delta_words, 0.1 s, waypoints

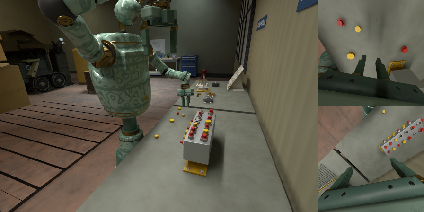R 6 12 565, 0 100 0, 73 0 68, 110. L 182 414 1127, -1 97 -25, 78 -15 -61, 29. Base. Camera 1395, -1 34 94, 100 4 0

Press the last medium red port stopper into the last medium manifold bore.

R right 0 tipaway 0 L left 2 down 7 away 36 tipright 1 B500500500
